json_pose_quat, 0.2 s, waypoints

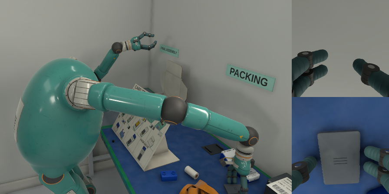R 550 -556 16, 0 1 -100, 39 92 1, 63, tips 0 -41 145, 12 39 146, -12 39 146. L 566 280 491, 95 -19 23, -7 61 79, 33, tips 0 26 146, 12 -24 147, -12 -25 147. Base. Camera -95 -1055 659, 40 85 -35, 91 -41 4
{"right": {"position": [0.550, -0.556, 0.016], "rotation": [0.000, -0.199, -0.980, -0.005], "gripper": 0.063, "thumb": [0.000, -0.041, 0.145], "index": [0.012, 0.039, 0.146], "middle": [-0.012, 0.039, 0.146]}, "left": {"position": [0.566, 0.280, 0.491], "rotation": [0.731, 0.337, 0.521, 0.286], "gripper": 0.033, "thumb": [0.000, 0.026, 0.146], "index": [0.012, -0.024, 0.147], "middle": [-0.012, -0.025, 0.147]}, "base": [0.000, 0.000, 0.000]}

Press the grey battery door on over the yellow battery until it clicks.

{"right": {"position": [0.550, -0.556, 0.017], "rotation": [0.001, -0.199, -0.980, -0.006], "gripper": 0.053, "thumb": [0.000, -0.036, 0.145], "index": [0.012, 0.034, 0.146], "middle": [-0.012, 0.034, 0.146]}, "left": {"position": [0.567, 0.279, 0.491], "thumb": [0.000, 0.025, 0.146], "middle": [-0.012, -0.024, 0.147]}}
